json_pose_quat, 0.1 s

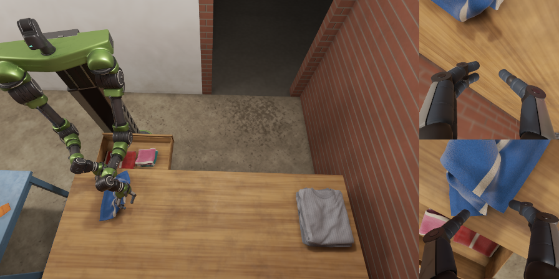R 467 20 858, 22 10 -97, 37 -93 -1, 83, tips 0 -44 146, 12 42 147, -12 71 147. L 682 154 923, 46 -9 -88, -40 87 -29, 34, tips 0 26 146, 12 -25 146, -12 -25 147. Base. Camera 1040 579 2293, -45 10 -89, 20 98 0
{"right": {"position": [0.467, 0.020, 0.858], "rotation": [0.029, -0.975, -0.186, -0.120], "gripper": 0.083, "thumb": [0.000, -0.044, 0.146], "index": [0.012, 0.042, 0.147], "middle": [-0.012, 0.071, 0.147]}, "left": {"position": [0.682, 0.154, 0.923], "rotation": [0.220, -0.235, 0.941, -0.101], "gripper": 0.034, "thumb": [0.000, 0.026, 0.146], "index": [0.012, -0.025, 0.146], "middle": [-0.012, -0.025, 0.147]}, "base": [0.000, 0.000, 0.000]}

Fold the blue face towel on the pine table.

{"right": {"position": [0.479, 0.001, 0.868], "rotation": [0.016, -0.989, -0.101, -0.102], "gripper": 0.068, "thumb": [0.000, -0.032, 0.146], "index": [0.012, 0.030, 0.147]}, "left": {"position": [0.692, 0.126, 0.927], "rotation": [0.195, -0.176, 0.962, -0.074], "index": [0.012, -0.026, 0.147]}}
